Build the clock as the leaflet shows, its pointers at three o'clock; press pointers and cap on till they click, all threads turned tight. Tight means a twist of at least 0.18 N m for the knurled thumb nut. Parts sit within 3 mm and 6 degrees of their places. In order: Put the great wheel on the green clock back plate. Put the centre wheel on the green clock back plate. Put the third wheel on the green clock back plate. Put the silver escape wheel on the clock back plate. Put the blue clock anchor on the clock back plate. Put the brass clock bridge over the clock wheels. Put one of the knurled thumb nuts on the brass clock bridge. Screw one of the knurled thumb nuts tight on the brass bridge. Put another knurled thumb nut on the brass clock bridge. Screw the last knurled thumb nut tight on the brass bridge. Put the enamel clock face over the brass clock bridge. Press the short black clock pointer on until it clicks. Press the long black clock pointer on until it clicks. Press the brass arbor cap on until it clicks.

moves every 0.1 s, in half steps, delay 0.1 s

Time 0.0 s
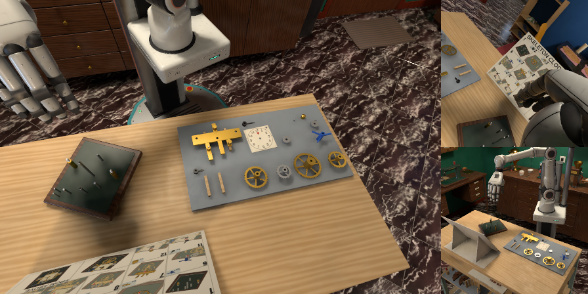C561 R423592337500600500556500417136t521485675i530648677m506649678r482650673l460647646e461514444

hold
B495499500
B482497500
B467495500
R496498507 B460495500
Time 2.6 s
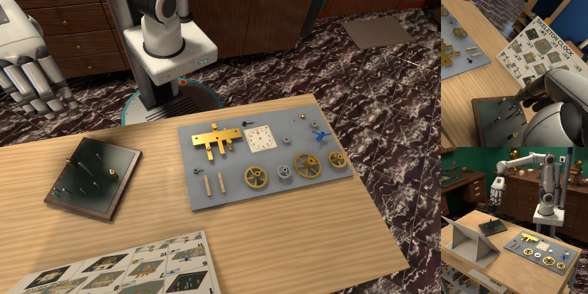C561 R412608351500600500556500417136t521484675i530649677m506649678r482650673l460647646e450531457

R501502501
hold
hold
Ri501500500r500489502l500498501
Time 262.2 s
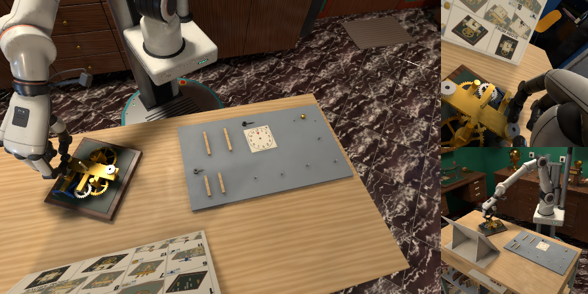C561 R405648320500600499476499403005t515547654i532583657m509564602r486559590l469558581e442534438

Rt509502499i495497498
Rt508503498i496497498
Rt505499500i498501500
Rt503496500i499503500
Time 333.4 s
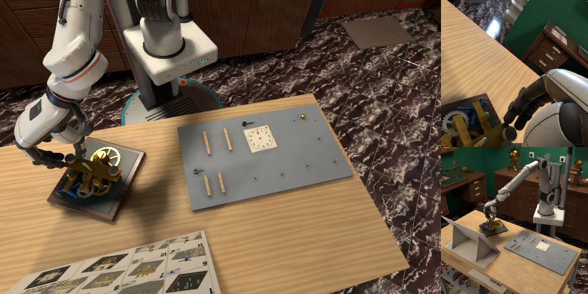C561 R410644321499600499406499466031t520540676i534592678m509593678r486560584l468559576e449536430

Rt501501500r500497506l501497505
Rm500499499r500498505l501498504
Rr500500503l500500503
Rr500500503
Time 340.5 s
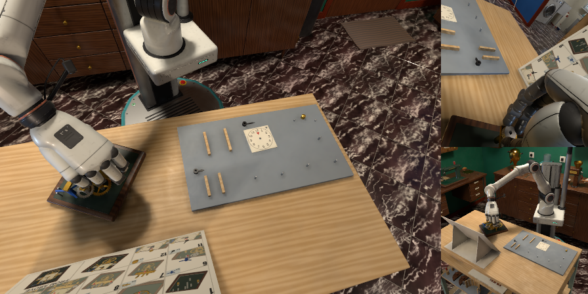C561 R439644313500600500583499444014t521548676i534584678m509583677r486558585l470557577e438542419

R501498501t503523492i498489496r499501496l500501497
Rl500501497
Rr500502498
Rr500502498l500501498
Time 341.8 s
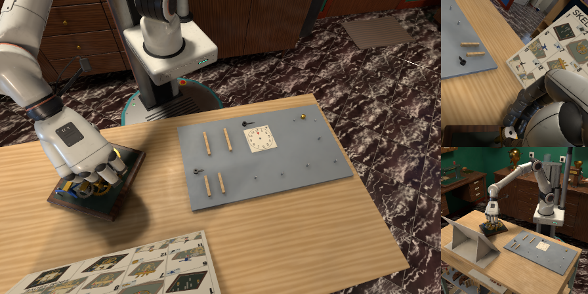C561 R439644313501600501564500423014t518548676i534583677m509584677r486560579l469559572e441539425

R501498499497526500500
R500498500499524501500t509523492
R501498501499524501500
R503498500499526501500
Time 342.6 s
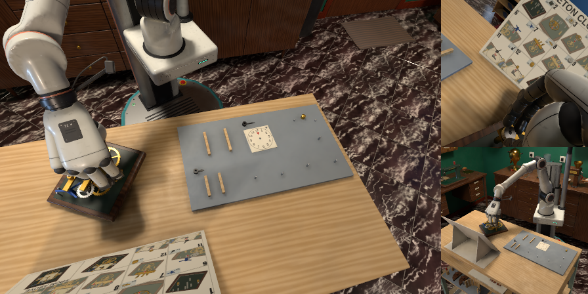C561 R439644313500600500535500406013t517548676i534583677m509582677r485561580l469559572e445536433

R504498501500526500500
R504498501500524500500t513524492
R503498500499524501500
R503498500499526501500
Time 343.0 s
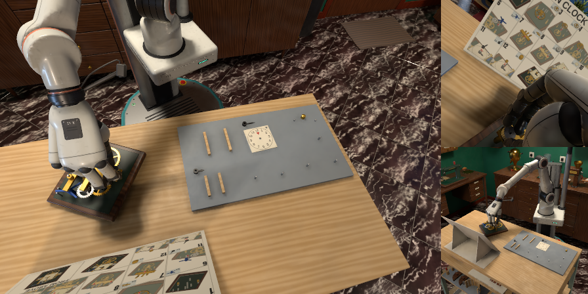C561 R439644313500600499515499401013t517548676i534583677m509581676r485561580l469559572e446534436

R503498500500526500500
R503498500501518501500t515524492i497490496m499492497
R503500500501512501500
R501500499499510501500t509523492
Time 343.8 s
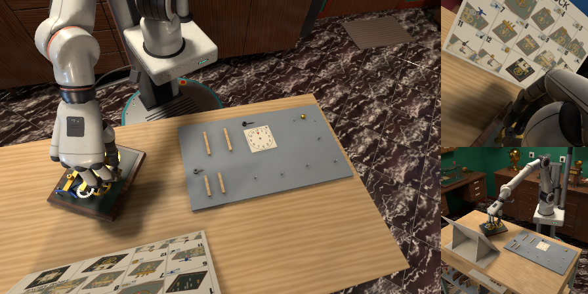C561 R439643313500600500497500400012t522549676i534582677m508583677r485561580l469559572e448534438

R500502500499510501500
R500502500499510501500
R500502500500510500500
R499502499501510501500
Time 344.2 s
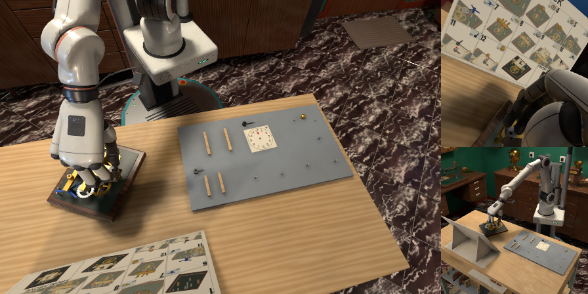C561 R439643313500600499491500400012t522549676i534582677m508583677r485561580l469559572e449534439

R499502499501508501500
hold
hold
R500502500500512500500
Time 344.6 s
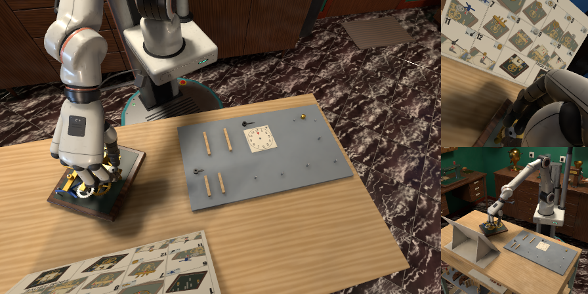C561 R439643313500600500488500401012t522549676i534582677m508583677r485561580l469559572e449534438

R500502500500522500500
R499502499499526501500t508523492i497491497m500490495
R499502499499526501500
hold
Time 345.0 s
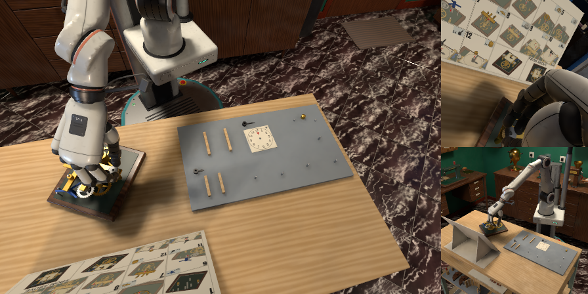C561 R440643313500600499473500404012t520549676i533582677m508583677r485561580l469559572e450534439

hold
hold
R497502500501510501500
R497502500500516500500
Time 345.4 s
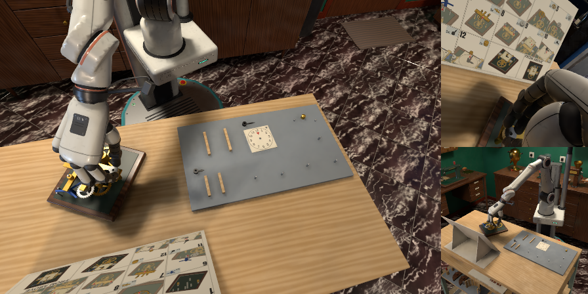C561 R440643313500600500468500405013t519549676i533582677m508584677r485561580l469559572e450534439

R497502500500516500500
R497502500501516501500t512523492i498492497m500488494
R496502499
hold
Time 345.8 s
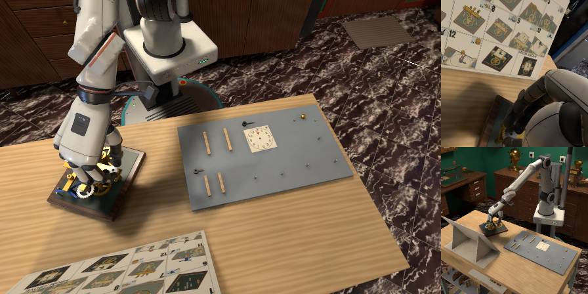C561 R440643313500600500461500408013t519549676i533581677m508584677r485561580l469559572e451534438

R496502501499502501500
hold
hold
R500500500500500500500
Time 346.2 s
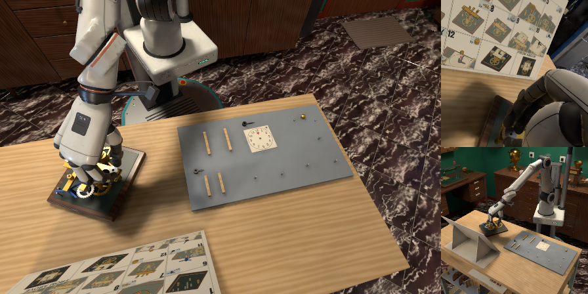C561 R440643313500600499461499408013t519549676i533581677m509584677r485561580l469559572e451534438

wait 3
Rt511519494i498493498m500489495
Rt505508498i499497499m500495498
Rt500499500i500501500m500501500
R499500501
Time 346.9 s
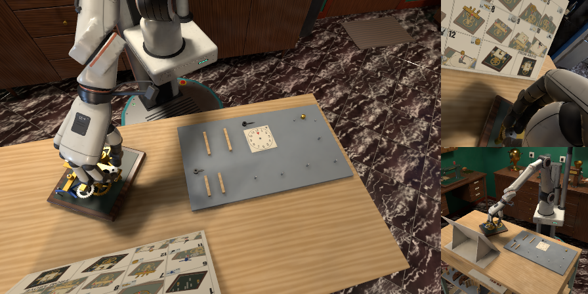C561 R440643313500600499462499408014t519548676i533582677m509584677r485561580l469559572e451534439

Rt501499500i500502500m500502500
Rt501499500i500502500m500502500r501500500l499500500
Rt501496500i500505500m500505500r501500501l499500501
Rt502495500i500507501m500505500r501497504l500499502
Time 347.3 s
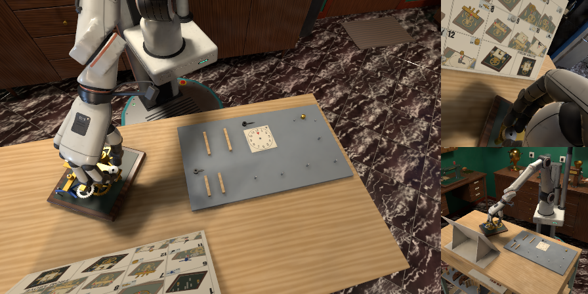C561 R440643313500600499461499408019t519546676i533585677m509587678r486561580l468559572e451534439

Rt502496500i500507501r500497509l501497507
Rt502498501i500503501r499500507l501498505
Rr499499504l502498507
Rr500500503l502499506
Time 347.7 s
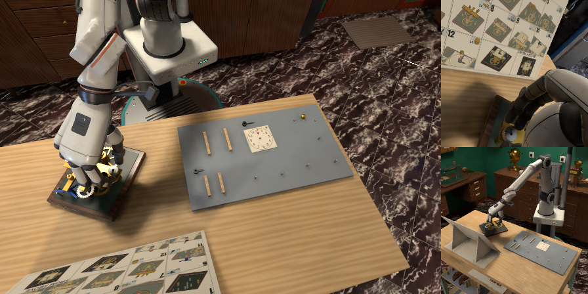C561 R440643313500600499461499408030t521541677i533592678m509592678r486558588l469556579e451534438

Rr500500503l501499504
Ri500501500r500500503l500500502
Rr500500503l500500501
Rr500499502
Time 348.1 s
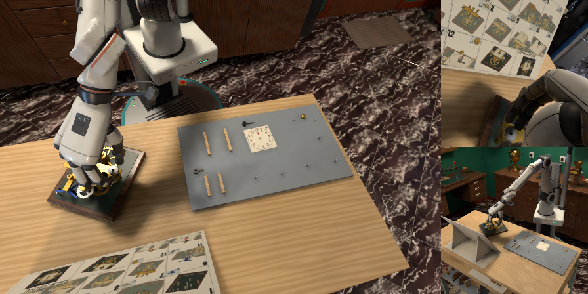C561 R440643313500600499461499408030t521541677i533592678m509592678r486557593l469555584e451534438

hold
Rr500500501
hold
R500496500
R499482501500502500500
R499462501500504500500t500499500i500501500m500502500
R524454510500508500500t500493500i500507500m500508500
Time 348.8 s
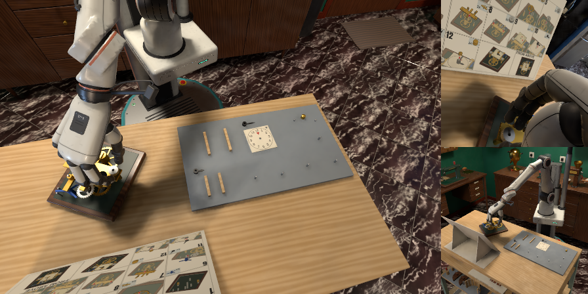C561 R440639313500600499459499409031t521541677i533593678m509592678r486557594l469555584e451533440

R558460520501514501500t500488500i500512500m500513500
R585472530501520501500t500484500i500515500m500515500
R595482534501524501500t500484500i500515500m500515500
R598490534501524499500i500510500
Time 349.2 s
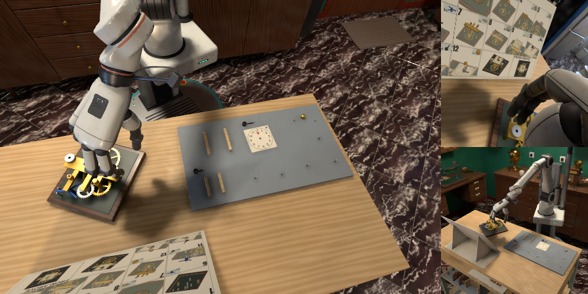C561 R458633320499600499445499417070t521521677i533612678m509612678r486557594l469555584e454532445

R601494534501524499500
R601498534503524500500
R602502536503524500500
R599504536504524499500
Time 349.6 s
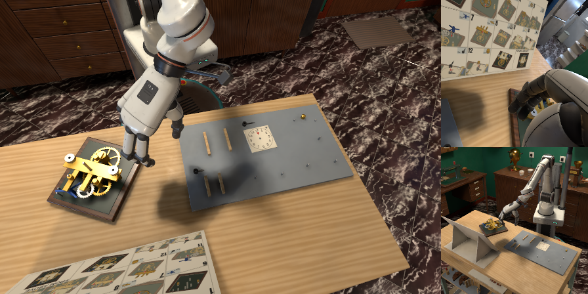C561 R476632326499600499432498427076t521518677i533615678m509615678r486557594l469555584e458533444

R601506534504524499500
R602508536503524497500
R602510536503524497500
R601512537504524499500
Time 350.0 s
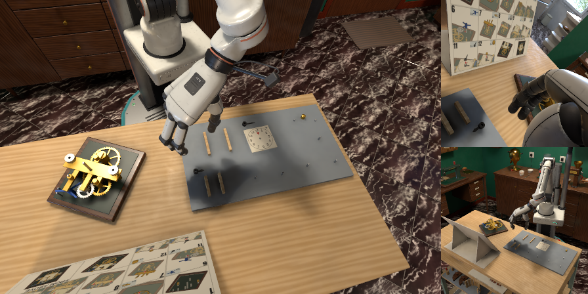C561 R500634335499600499418499442076t521518677i533615678m509615678r486557594l469555584e466535438

R601514537504524499500
R599518536503524497500
R599520536503524497500
R595524534503524497500
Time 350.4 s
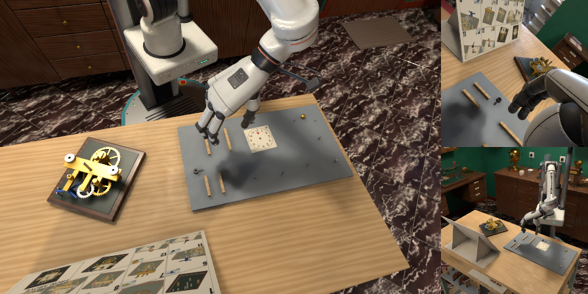C561 R522637342499600500409499459076t521518677i533615678m509615678r486557594l469555584e479540431

R591530533503522497500
R581538529501520499500
R565542525501516499500
R544540518503510497500
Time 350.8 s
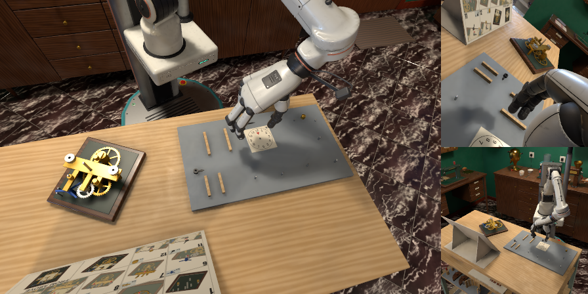C561 R538645348499600500404499472076t521518677i533615678m509615678r486557594l469555584e492549425

R523536511503506497500
R509524503
R501510501500500497500
hold
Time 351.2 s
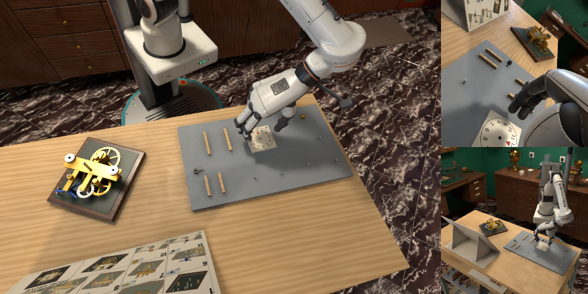C561 R540650349500600501403500474076t521518677i533615678m509615678r486557594l469555584e495551424

hold
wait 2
R497498500
R496498499
hold
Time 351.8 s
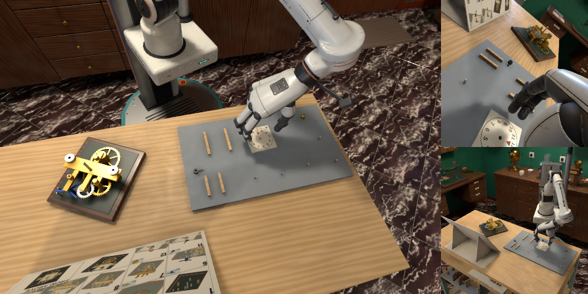C561 R540649349500600501404501474076t521518677i533615678m509615678r486557594l469555584e495551424

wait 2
R499500501
R499504501
R497508500499498501500
R497510500
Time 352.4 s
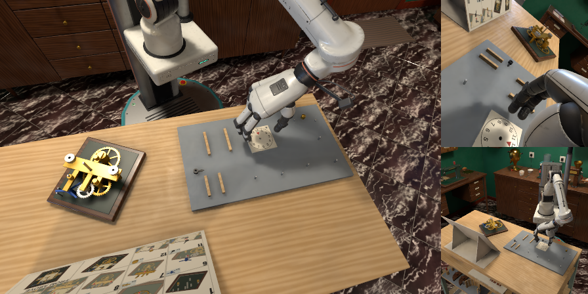C561 R540650349500600501404501473076t521518677i533615678m509615678r486557594l469555584e495551424

R499510501
R499510501
R497510500
R497508500
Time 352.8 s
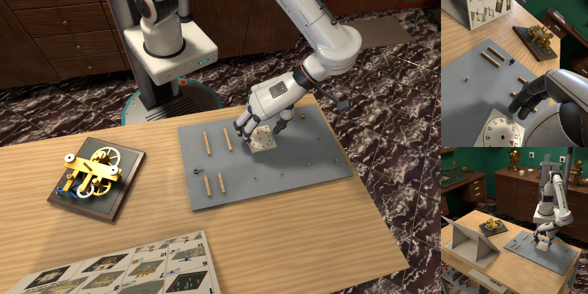C561 R540653349500600500404500473076t521518677i533615678m509615678r486557594l469555584e496552423

R499508501500498500500
R499510501
R499508501
R497504500
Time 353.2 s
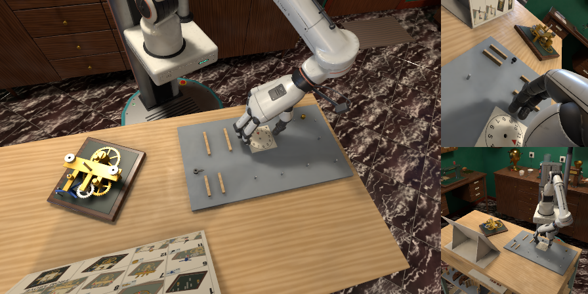C561 R540656349499600501404500472076t521518677i533615678m509615678r486557594l469555584e496552423

R497502500
R497504500
hold
R497502500
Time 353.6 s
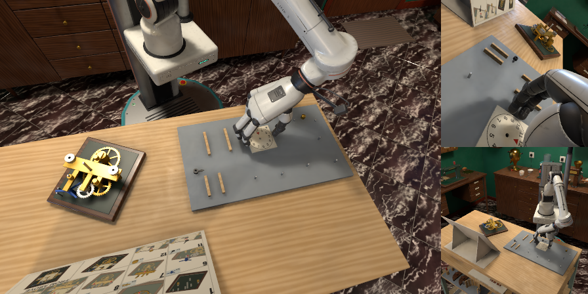C561 R540656349500600500404500472076t521518677i533615678m509615678r486557594l469555584e496553423

R497502503
R497498500
R499498501
hold
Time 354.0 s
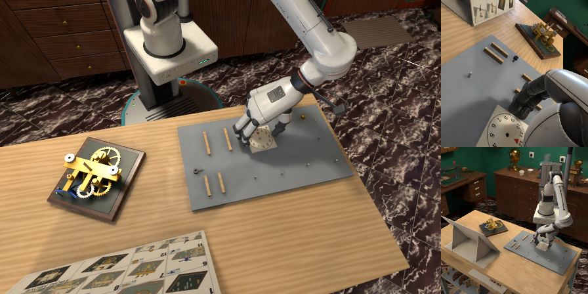C561 R540656349500600500404500472076t521518677i533615678m509615678r486557594l469555584e496552423

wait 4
R497500500
R497502500t500502499i500499500
Rt500506500i500494500m500494500
Ri500489500m500489500
R499502501t500503500i500499500m500501500
R499504501t501509499i500498499m500498499r500500497l501500498
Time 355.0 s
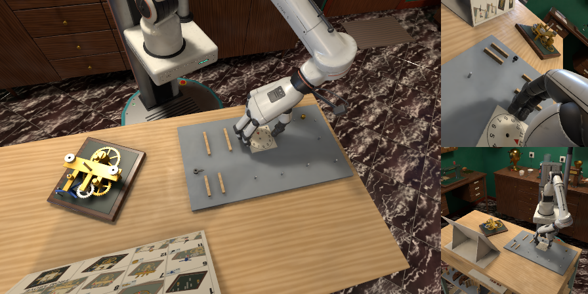C561 R540656349500600500404500472068t521520677i534609678m509609678r486557594l469555584e496552423

Rt501511499i500498499m500498499r500500496l501501496
Rt501511499r500500496
R496504501t501510499i500496500m500496500r500500496l501501496
Rt501509499i500496500m500495500r500500496l501501497
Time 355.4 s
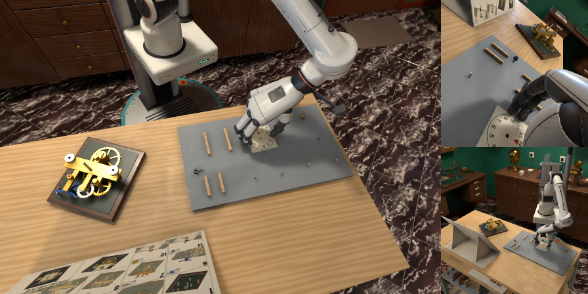C561 R540656349500600500404500472062t521526676i534608677m509610677r486557589l470557580e496552423

Rt501510499r500501496l500501497
Rr500501496l500501497
R497498500r500501496l500501497
R497496500
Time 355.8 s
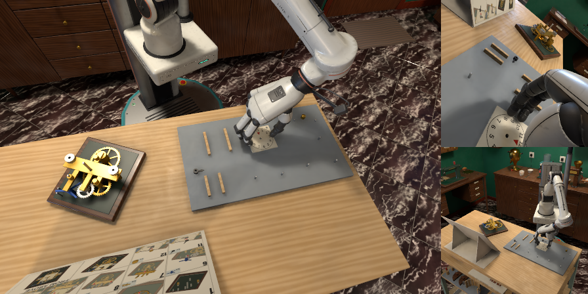C561 R540656349499600500404500472061t521526676i534607678m509610678r486558584l470558575e496553423

R496492501r499501497l500501497
R497486503
R499482501r499502498l500501498
R497472500
